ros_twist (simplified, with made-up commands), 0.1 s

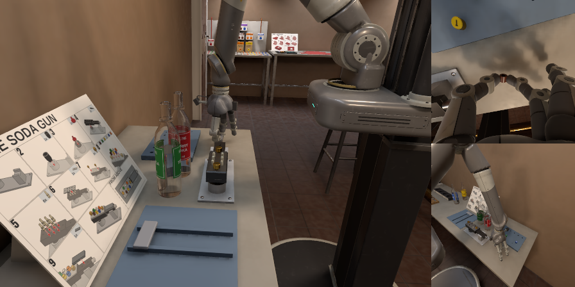R 455 -132 43, 1 0 -100, -18 -98 0, 10, tips 0 -18 175, 30 96 176, 0 16 177, -30 100 174. Base. Camera 298 879 451, 15 -91 -39, -98 -17 2

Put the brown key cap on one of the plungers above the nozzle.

twist: {linear: {x: 0.017, y: -0.037, z: 0.013}, angular: {x: 0.00, y: -0.02, z: 0.49}}
gripper: {position: 0.000}
thumb: {thumb_x: 0.000, thumb_y: 0.000, thumb_z: 0.000}
index: {index_x: 0.000, index_y: 0.000, index_z: 0.000}
middle: {middle_x: 0.000, middle_y: 0.000, middle_z: 0.000}
ring: {ring_x: 0.000, ring_y: -0.012, ring_z: 0.003}
cmd_vel: {linear: {x: 0.000, y: 0.000}, angular: {z: 0.00}}
